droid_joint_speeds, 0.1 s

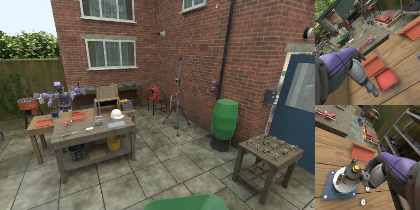R joints 150 46 -106 125 71 -89 100, 499 -155 977, 0 0 -100, 92 -39 -1, 24, tips 15 28 124, 24 67 126, 7 67 126, -10 41 59. L joints 134 64 -65 114 81 -96 48, 499 254 1097, 0 0 -100, -100 0 0, 72, tips 15 12 123, 15 -106 124, 6 -44 74, -10 -40 66. Torso joints 335. Base. Camera 4046 598 2097, -86 39 -34, 41 91 1

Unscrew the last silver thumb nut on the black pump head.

[-0.14, -0.73, 0.05, -0.71, 0.71, -1.01, 1.71, 0.71, 0.000, 0.000, 0.000, 0.000, 0.000, 0.000, 0.000, 0.000, 0.000, 0.000, 0.000, 0.000, -0.01, 0.01, 0.00, -0.01, 0.00, 0.01, -0.02, 0.25, 0.000, 0.000, 0.000, 0.000, 0.000, 0.000, 0.000, 0.000, 0.000, 0.000, 0.000, 0.000, -0.001, 0.000, 0.000, 0.00]
